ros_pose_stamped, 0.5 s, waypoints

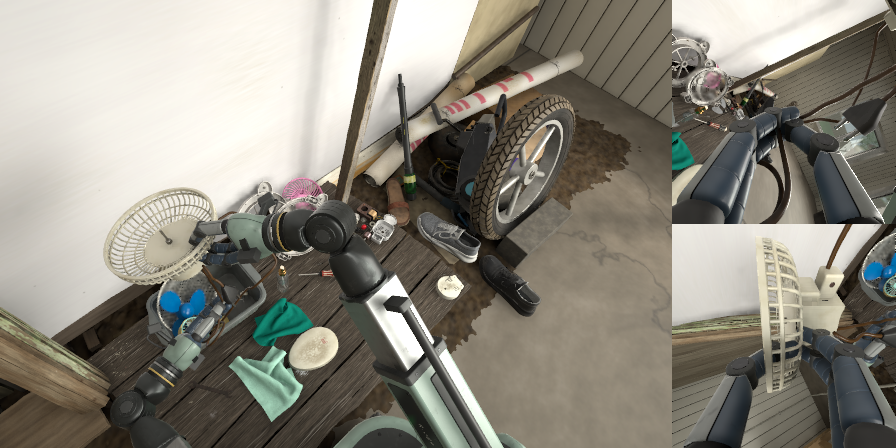R 639 -33 736, 70 55 -46, -36 -28 -89, 0, tips 0 8 137, 12 22 150, -12 20 150. L 629 -37 502, 26 -96 3, -45 -10 89, 0, tips 0 -8 141, 12 8 142, -12 7 142. Camera 250 83 1340, 36 -43 -82, -68 -72 8
right_pose: {position: {x: 0.6393, y: -0.0330, z: 0.7361}, orientation: {x: -0.769, y: 0.374, z: -0.227, w: 0.467}}
right_gripper: {position: 0.0000}
right_thumb: {thumb_x: 0.0000, thumb_y: 0.0083, thumb_z: 0.1370}
right_index: {index_x: 0.0115, index_y: 0.0222, index_z: 0.1503}
right_middle: {middle_x: -0.0115, middle_y: 0.0203, middle_z: 0.1500}
left_pose: {position: {x: 0.6290, y: -0.0366, z: 0.5015}, orientation: {x: 0.693, y: -0.073, z: 0.261, w: 0.668}}
left_gripper: {position: 0.0000}
left_thumb: {thumb_x: 0.0000, thumb_y: -0.0081, thumb_z: 0.1408}
left_index: {index_x: 0.0115, index_y: 0.0079, index_z: 0.1423}
left_middle: {middle_x: -0.0115, middle_y: 0.0065, middle_z: 0.1421}

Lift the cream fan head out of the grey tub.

right_pose: {position: {x: 0.6388, y: -0.0332, z: 0.7396}, orientation: {x: -0.766, y: 0.371, z: -0.231, w: 0.472}}
right_thumb: {thumb_x: 0.0000, thumb_y: 0.0318, thumb_z: 0.1136}
right_index: {index_x: 0.0115, index_y: -0.0137, index_z: 0.1343}
right_middle: {middle_x: -0.0115, middle_y: -0.0161, middle_z: 0.1322}
left_pose: {position: {x: 0.6298, y: -0.0364, z: 0.4965}, orientation: {x: 0.675, y: -0.219, z: 0.380, w: 0.593}}
left_thumb: {thumb_x: 0.0000, thumb_y: -0.0307, thumb_z: 0.1222}
left_index: {index_x: 0.0115, index_y: 0.0265, index_z: 0.1291}
left_middle: {middle_x: -0.0115, middle_y: 0.0239, middle_z: 0.1298}
